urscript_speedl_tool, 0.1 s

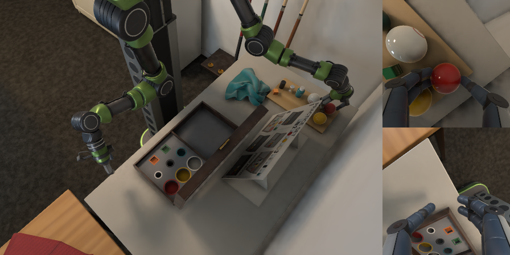R -353 988 410, 0 100 0, -39 0 92, 42, tips 0 -30 145, 12 29 146, -12 29 146. L 640 1074 727, 0 100 0, 100 0 -8, 50, tips 0 34 145, 12 -34 146, -12 -33 146. Base. Camera 1120, -2 86 50, 100 3 0

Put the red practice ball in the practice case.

speedl(in_tool([0.000, 0.000, 0.000, 0.00, 0.00, 0.00]), a=5) # right
rq_move(170) # right
set_thumb([0.000, 0.000, 0.000]) # right
set_index([0.000, 0.000, 0.000]) # right
set_middle([0.000, 0.000, 0.000]) # right
speedl(in_tool([0.000, -0.027, -0.212, 0.00, 0.00, 0.00]), a=5) # left
rq_move(184) # left
set_thumb([0.000, 0.000, 0.000]) # left
set_index([0.000, 0.000, 0.000]) # left
set_middle([0.000, 0.000, 0.000]) # left
set_base([0.000, 0.000, 0.00])
